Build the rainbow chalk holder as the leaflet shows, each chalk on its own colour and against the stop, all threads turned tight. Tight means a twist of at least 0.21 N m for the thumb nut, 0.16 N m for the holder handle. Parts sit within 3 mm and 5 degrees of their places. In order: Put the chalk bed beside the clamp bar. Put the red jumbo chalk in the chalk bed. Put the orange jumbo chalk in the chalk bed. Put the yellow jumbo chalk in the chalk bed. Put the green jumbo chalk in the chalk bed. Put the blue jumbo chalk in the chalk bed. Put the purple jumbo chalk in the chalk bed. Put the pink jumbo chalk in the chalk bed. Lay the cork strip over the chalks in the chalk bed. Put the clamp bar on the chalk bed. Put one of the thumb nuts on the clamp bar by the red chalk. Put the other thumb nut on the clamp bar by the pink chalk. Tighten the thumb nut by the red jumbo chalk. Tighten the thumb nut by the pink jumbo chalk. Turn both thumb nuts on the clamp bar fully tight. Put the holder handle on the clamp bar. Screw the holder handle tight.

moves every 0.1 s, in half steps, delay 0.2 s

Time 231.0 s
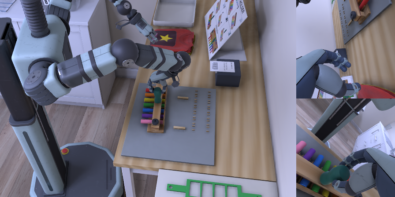C546 R498753507500600500412500548027t512519604i520559605m505558605r492534553e471667460 L494745592543585530443500582036t513485604i520436605m505436605r492466556e418649613

R496498500500600500500r500500498e485470426
R496500500500600500500
R498500498502600500500r500500498
R498500498500600498500
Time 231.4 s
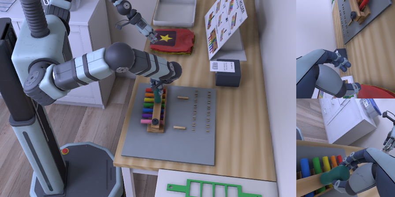C546 R498753507499600500470500595027t512519604i520559605m504558605r492534550e468659445 L494745592543585530443500582036t513485604i520436605m505436605r492466556e418649613

R498500500500600498500
R496498500500600500500r500501499
R498498500500600500500
R498500500500598498500
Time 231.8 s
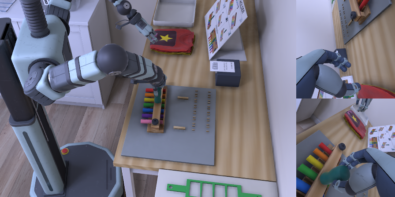C546 R498753507499600500544500590027t511519604i520559605m504558605r492534549e464653442 L494745592543585530443500582036t513485604i520436605m505436605r492466556e418649613

R498498500500594498500r500501499
R498498498500592500500e490492600
R500498498500594500500
R500498498498598498500
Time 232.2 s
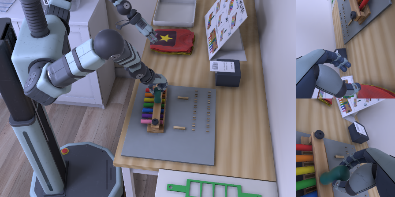C546 R498753507500600501592500539027t512519604i520559605m504558605r492535548e461649459 L494745592543585530443500582036t513485604i520436605m505436605r492466556e418649613

R498498498498600498500t503516496i499491498r500501499
R498496500500574498500t501507499i500496499m500497499
R498496498500536498500t499500500i500501500m500501500r500499500
R500496496500504500500r500499501
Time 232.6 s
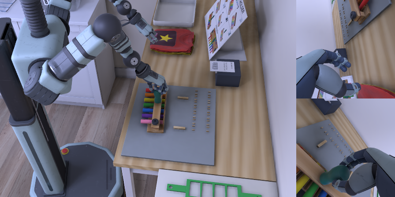C546 R498753507500600500596500470027t512519604i520559605m504558605r492536547e458652479 L494745592543585530443500582036t513485604i520436605m505436605r492466556e418649613

R498496496500488500500t501500500m500501500
R498498498500458500500i500501500m500501500
R500500498500422500500t500499500i500502500m500502500
R498500498500406502500t499497500i500504500m500504500
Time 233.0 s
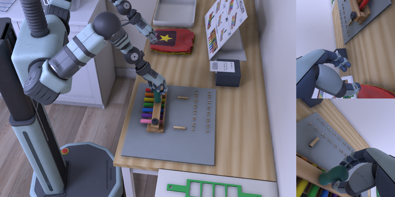C546 R498753507500600500595500470031t512517604i520561605m504560605r492535548e458651476 L494745592543585530443500582036t513485604i520436605m505436605r492466556e418649613

R498500496500404502500t499496499
R498500498502406500500t500498500r500499502e522512383
R496500500502406500500r500499504
R496500500500406500500m501501500r500499505
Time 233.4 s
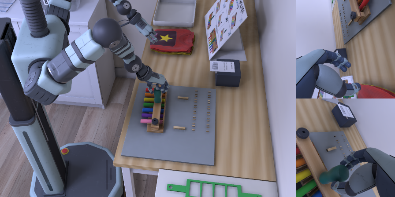C546 R498753507499600500593501537037t512514604i520564605m504563605r492535548e462649454 L494745592543585530443500582036t513485604i520436605m505436605r492466556e418649613

R498498500500402500500r500499505
R498498500502398500500
R498498498502396500500r500500502
R498500498500398500500
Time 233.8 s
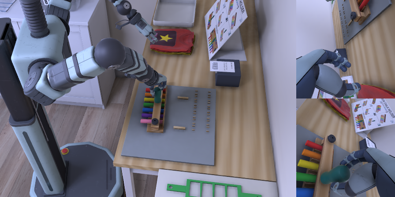C546 R498753507500600500546500589038t512514604i520565605m505564605r492534554e464655441 L494745592543585530443500582036t513485604i520436605m505436605r492466556e418649613

R496500498500398500500r500500501
R496498500500398500500
R496498498500398500500
R496498498500398502500
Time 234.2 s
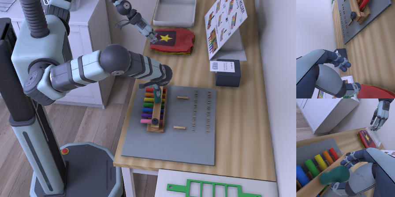C546 R498753507500600500471500596038t512514605i520565605m505565605r492534555e468660448 L494745592543585530443500582036t513485604i520436605m505436605r492466556e418649613

R496500496498398502500
R496500496498398500500
R496498498500398500500
R498498496500400500500
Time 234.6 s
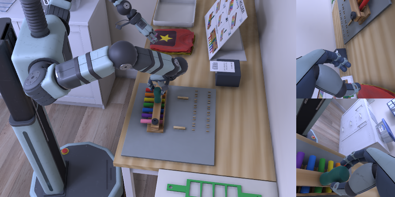C546 R498753507500600500412499548038t512514605i520565605m505565605r492533555e471669465 L494745592543585530443500582036t513485604i520436605m505436605r492466556e418649613

R498498496500400500500
R498498496500414500500e480518567
R498498498500454500500
hold
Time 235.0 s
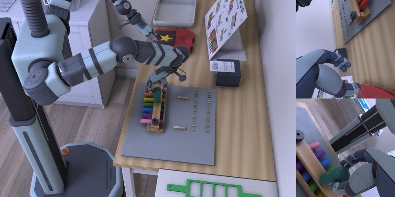C546 R498753507499600501403500475038t512514605i520565605m505565605r492533555e468674480 L494745592543585530443500582036t513485604i520436605m505436605r492466556e418649613

R498500494500500498500
hold
hold
hold
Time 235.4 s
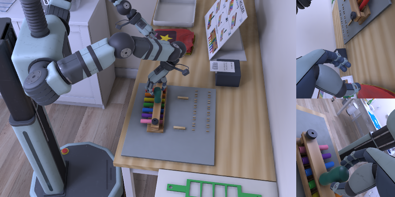C546 R498753507500600500407500463038t512514605i520565605m505565605r492533555e467674482 L494745592543585530443500582036t513485604i520436605m505436605r492466556e418649613

R496498502500506500500t501501500i500499500m500499500
R498498502500510502500t501505500i500495500m500495500
R498500498500512502500t500508500i500492500m500492500
R498500498500520500500t500507500i500494500m500495500
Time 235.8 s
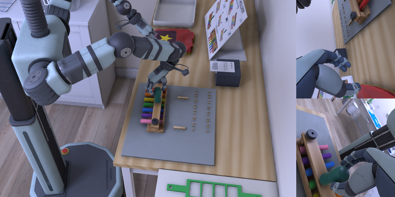C546 R498753507500600500406500466037t512514605i520564605m505564605r492533555e468674481 L494745592543585530443500582036t513485604i520436605m505436605r492466556e418649613

R498500498500550498500t500499500i500499500m500495500
R498500498500582498500t501506499i499496499m500497499
R498500496500598500500t502514497i499493498m500494498r500500498
R498500496500602500500t503519495i499491498m499493497
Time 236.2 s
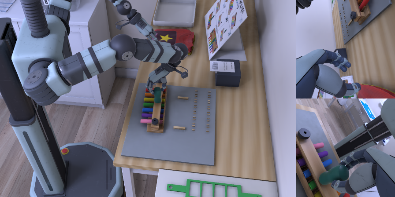C546 R498753508500600500400500493030t512517605i520560606m505558606r492533555e470672474 L494745592543585530443500582036t513485604i520436605m505436605r492466556e418649613

R496498498500600500500t503520495i499491498m499492497r500500497
R496498498502600500500t504519495
R496498498502600500500r500500498
R496500498500600500500r500500498
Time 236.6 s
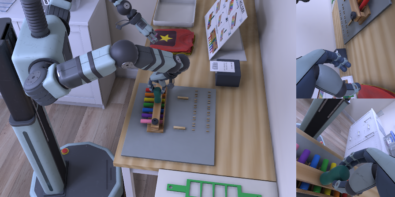C546 R498753507499600499423500564027t511519604i520559605m505558605r492534553e470665456 L494745592543585530443500582036t513485604i520436605m505436605r492466556e417649613

R496500498500600500500
R496500498500600498500r500500498e482476445
R496500498500600498500
R496500498500600500500t505518495r500501498
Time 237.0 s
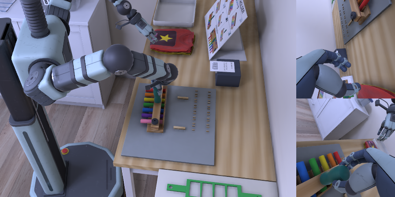C546 R498753507499600500488500599027t511519604i520559605m505558605r492534551e467658442 L494745592543585530443500582036t513485604i520436605m505436605r492466556e417649613

R496500498500600500500
R498500498498600498500
R498500498498596498500i498490497r500501499
R496500500500594498500e493482586
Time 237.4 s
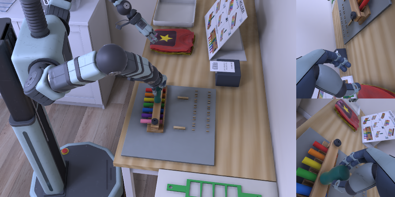C546 R498753507499600500559500580027t512519604i520559605m505558605r492534548e464653444 L494745592543585530443500582036t513485604i520436605m505436605r492466556e418649613

R496498500500594500500
R498498498500596500500
R498498498498598498500
R498496500498598498500t501516496i499491498m500493497r500501499
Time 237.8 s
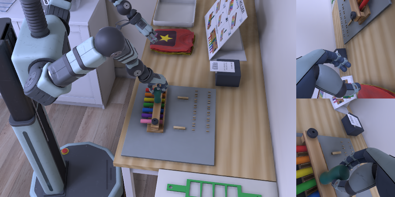C546 R498753507499600501597501522027t513519604i520559605m505558605r492535548e461650464 L494745592543585530443500582036t513485604i520436605m505436605r492466556e418649613

R498496500500574498500t500507499i500496499m500497499
R498496498500536498500t501500500i500501500m500501500r500499500
R498496496500504500500t501500500r500499501
R498496496500488500500t501500500m500501500
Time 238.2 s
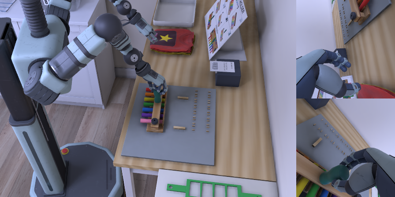C546 R498753507500600501593500464028t513518605i520560605m505558605r492536547e459653479 L494745592543585530443500582036t513485604i520436605m505436605r492466556e418649613

R498498496498458500500t500500499i500501500m500501500
R498500500498422500500t500499500i500502500m500502500
R498502498500406502500t500496500i500504500m500504500
R498500496500404502500
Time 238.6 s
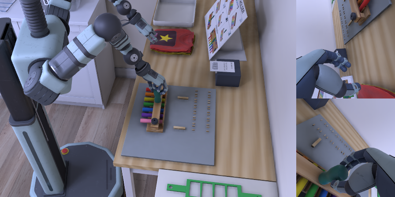C546 R498753507500600500599500485031t514517604i520562605m505560605r492535548e460650471 L493745592544585530443500582036t513485604i520436605m505436605r492466556e418649613

R498500498502406500500t500498500i500501500m500503500r500500502e520512383
R496500500502406500500t499500500r500499504
R496500500500406502500r500499505
R498498500500402502500m501501500r500499505
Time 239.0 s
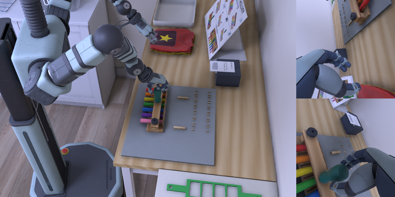C546 R498753507500600500585500552038t514514605i520565605m505564605r492535549e463651448 L494745592543585530443500582036t513485604i520436605m505436605r492466556e418649613

R498500500500398500500
R498500498502396500500r500500502
R498498498502396500500
R496498498500398500500
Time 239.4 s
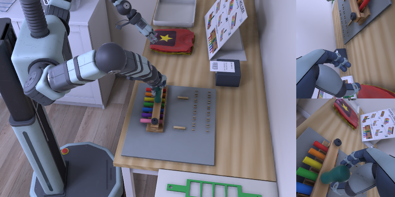C546 R498753507499600500528501596038t513514605i520564605m505565605r492534554e465657440 L494745592543585530443500582036t513485604i520436605m505436605r492466556e418649613

R496500498500398500500
R496500500500398502500
R496498498500398502500
R496498498500398500500
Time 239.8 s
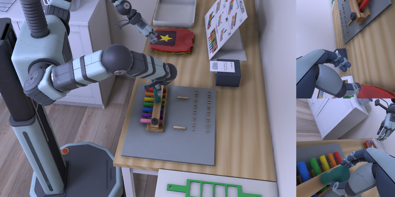C546 R498753507500600500453500588038t513514605i520564605m506565605r492534555e470663452 L494745592543585530443500582036t513485604i520436605m505436605r492466556e418649613

R496498496500398500500
R496498496500400500500
R498498496500400500500
R498500498500400500500
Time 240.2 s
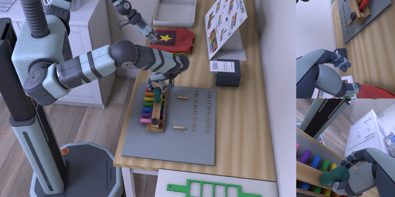C546 R498753507500600500405499530038t513514605i520564605m506565605r492534555e471671469 L494745592543585530443500582036t513485604i520436605m505436605r492466556e417649613

R496498498498414500500e480518567
R496498498498454500500
R498498496
hold
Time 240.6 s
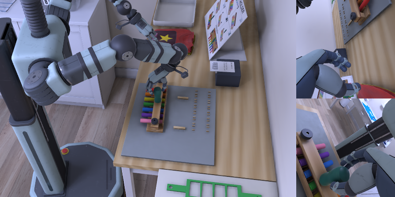C546 R498753507499600500406499465038t513514605i520564605m506565605r492534555e467674482 L494745592543585530443500582036t513485604i520436605m505436605r492466556e418649613

hold
hold
R498498500502506500500t500501500i500499500m500499500
R500498502502510498500t500505500i500495500m500495500
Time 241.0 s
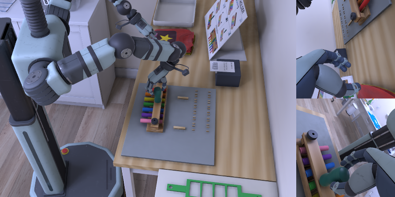C546 R498753507499600500407499463038t513514605i520564605m506565605r492534555e467674482 L494745592543585530443500582036t513485604i520436605m505436605r492466556e418649613

R500500500500512498500t500508500i500492500m500492500
R498500498500520500500t500507500i500495500m500495500
R498500498500550500500t500501500i500499500m500499500
R498500498500582500500t501507498i499496499m500497498
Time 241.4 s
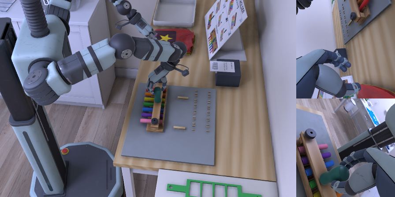C546 R498753508500600500404500471030t512518605i520560606m506560606r492534555e468674480 L494745592543585530443500582036t513485604i520436605m505436605r492466556e418649613

R496500496502598500500t502514496i499493498m499493497r500500498
R496498496502602500500t503519495i499490498m499491497
R496498498500600500500i499491498r500500498
R496498498500600500500i499490498r500500498
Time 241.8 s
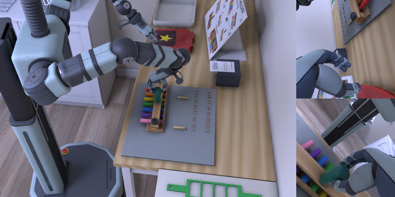C546 R498754508500600500405500531027t512519604i520559605m505559605r492534554e471669465 L494745592543585530443500582036t513485604i520436605m505436605r492466556e418649613

R496498498500600500500r500500498e493474412
R496498498502600500500t503519495r500500498
R496498498502598500500
R498500498500600500500r500500498
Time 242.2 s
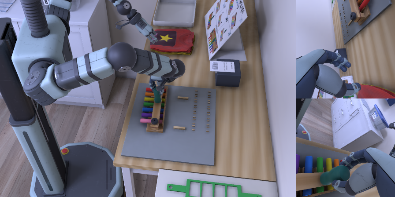C546 R498753508499600500453500588027t512519604i521558605m505558605r492534552e469662446 L494745592543585530443500582036t513485604i520436605m505436605r492466556e418649613

R498500498500600500500
R496498498500600498500
R496498498500600498500t505519495r500501498
R498500498500600500500
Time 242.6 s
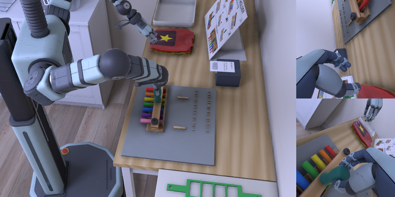C546 R498753508499600501526500597027t511519604i521558605m505559605r492534549e465657438 L494745592543585530443500582036t513485604i520436605m505436605r492466556e418649613

R498500498500598500500
R498498498500594500500
R498498498498594500500t503518495i498490497r500501499
R498498498498594498500
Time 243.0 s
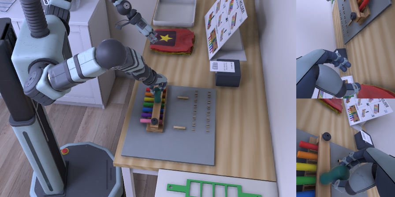C546 R498753507499600501584500554027t513519604i521559606m505559605r492535548e463652451 L494745592543585530443500582036t513485604i520436605m505436605r492466556e418649613

R498498498500598498500
R500496496500600498500t502516496m500493498
R500496496500574498500t501508498i499496499m500497499
R498496496500534498500t500500499i500501500m500501500
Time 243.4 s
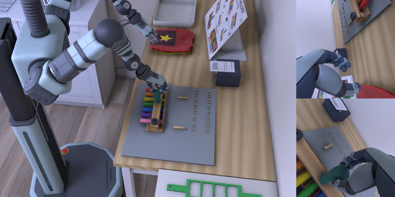C546 R498753507500600501599500486027t513519604i520559605m505558605r492536547e460653475 L494745592543585530443500582036t513485604i520436605m505436605r492466556e418649613

R498496496500504500500t500499500
R498496498500488500500
R498498498500458500500t500499500i500501500m500501500e509492462
R498500498500422502500t500499500i500502500m500502500
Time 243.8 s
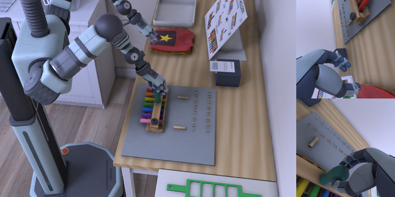C546 R498753507501600501594500465030t513517604i520561606m505560605r492536547e460653478 L494745592543585530443500582036t513485604i520436605m505436605r492466556e418649613

R498500498500406502500t500496500i500504500m500505500
R496500498500404500500t500497500
R496500498500406500500m500502500r500499503e510500402
R498500498500404500500r500498505e507506414
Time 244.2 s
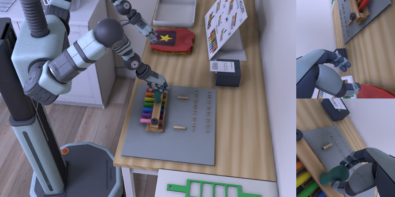C546 R498753507500600500598500520036t513515604i520564606m505564605r492536547e462651458 L494745592543585530443500582036t513485604i520436605m505436605r492466556e418649613

R498498500502402500500r500498505
R498500500502398500500r500499505
R498500498500396500500
R498500498500396500500
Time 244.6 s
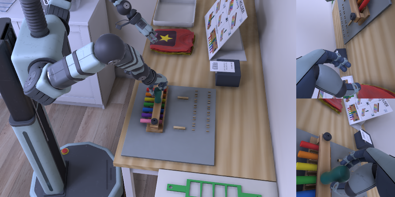C546 R498753507500600500560500580038t513514604i520565606m505565605r492534552e464653442 L494745592544585530443500582036t513485604i520436605m505436605r492466556e418649613

R498498500500398500500r500500501
R496498498500398500500r500500501
R496500498500398500500
R496500498500398502500
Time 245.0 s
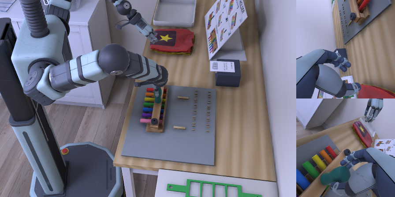C546 R498753507500600500488500599038t513514604i520565606m505565605r492534555e467659446 L494745592543585530443500582036t513485604i520436605m505436605r492466556e418649613

R496498496500398502500
R496498498500398500500
R496498498498398500500
R496498496498400500500
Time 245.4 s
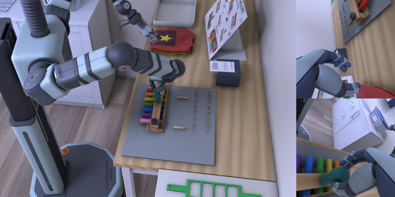C546 R498753507499600501422499562038t513514604i520565606m505565605r492534555e471667461 L494745592543585530443500582036t513485604i520436605m505436605r492466556e418649613

R498498496500400500500
R498500496500400500500
R498500496500418500500
R498498496500458500500
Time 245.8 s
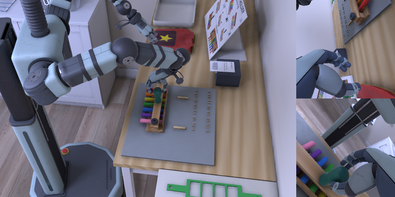C546 R498753507500600501400500491038t513514604i520565606m505565605r492534555e469675478 L494745592543585530443500582036t513485604i520436605m505436605r492466556e418649613

hold
hold
hold
hold
